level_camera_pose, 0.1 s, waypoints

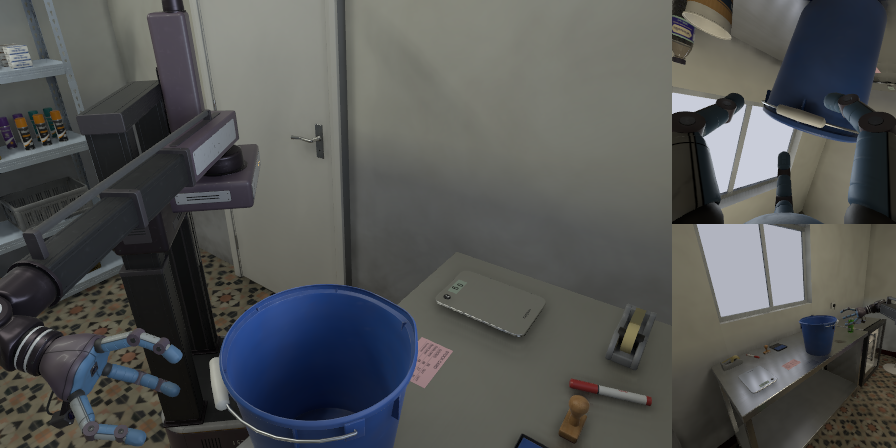R -252 474 430, 93 35 -14, 23 -22 95, 100, tips 0 -58 146, 50 29 147, -50 29 147. Camera 719, -2 47 88, 100 4 0
R437619358593535486523478595100t500500500i500500500m500500500

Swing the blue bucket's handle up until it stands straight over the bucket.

R451617358592536486523478595100t500499500i500500499m500500499
